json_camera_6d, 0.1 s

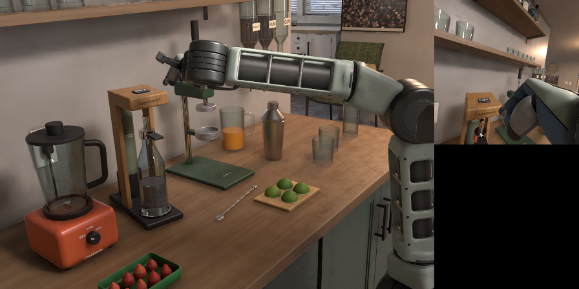R -119 -148 1093, -55 50 67, 13 -74 66, 0, tips 18 37 68, 15 38 104, 5 37 63, -9 34 56, -19 32 50. Camera 634, -5 -94 -33
{"arm": {"position": [-0.119, -0.148, 1.093], "rotation": [-0.828, -0.445, -0.340, 0.128, -0.742, 0.658], "gripper": 0.000, "thumb": [0.018, 0.037, 0.068], "index": [0.015, 0.038, 0.104], "middle": [0.005, 0.037, 0.063], "ring": [-0.009, 0.034, 0.056], "little": [-0.019, 0.032, 0.050]}}

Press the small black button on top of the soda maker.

{"arm": {"position": [-0.116, -0.147, 1.090], "rotation": [-0.830, -0.444, -0.338, 0.127, -0.740, 0.660], "gripper": 0.000, "thumb": [0.018, 0.038, 0.068], "index": [0.015, 0.039, 0.104], "middle": [0.005, 0.037, 0.063], "ring": [-0.009, 0.034, 0.056], "little": [-0.018, 0.032, 0.051]}}
